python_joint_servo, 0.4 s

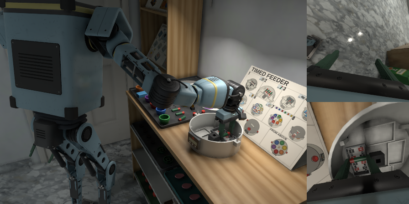R joints -36 51 54 77 67 -82 -94, 93 -751 837, 0 0 -100, -77 64 0, 48. L joints 29 18 -119 36 -91 45 -122, -17 321 458, -62 17 -76, -26 87 41, 110. Torso joints 495. Base. Camera -816 -754 1454, 82 31 -47, 35 -94 -1
right.servo_j([-0.631, 0.884, 0.940, 1.338, 1.165, -1.437, -1.634])
right.gripper.move(0.048)
left.servo_j([0.513, 0.318, -2.072, 0.624, -1.590, 0.785, -2.128])
left.gripper.move(0.110)
torso.move(0.495)
base.move(0.000, 0.000, 0.000)

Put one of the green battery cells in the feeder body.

right.servo_j([-0.629, 0.885, 0.931, 1.339, 1.157, -1.432, -1.627])
right.gripper.move(0.044)
